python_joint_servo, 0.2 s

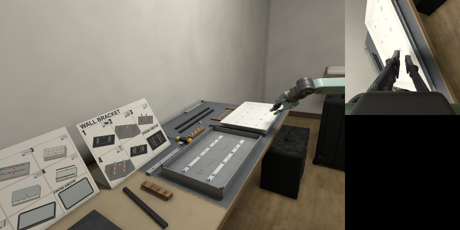R joints 42 104 -80 115 -114 75 -20, 806 157 109, 69 12 -72, -71 -12 -70, 13. Torso joints 548. Base. Camera -237 875 548, 94 -10 -34, -14 -99 -9
arm.servo_j([0.735, 1.812, -1.405, 2.006, -1.998, 1.303, -0.353])
arm.gripper.move(0.013)
torso.move(0.548)
base.move(0.000, 0.000, 0.000)

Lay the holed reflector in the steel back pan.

arm.servo_j([0.949, 1.684, -1.397, 1.986, -1.912, 0.958, -0.869])
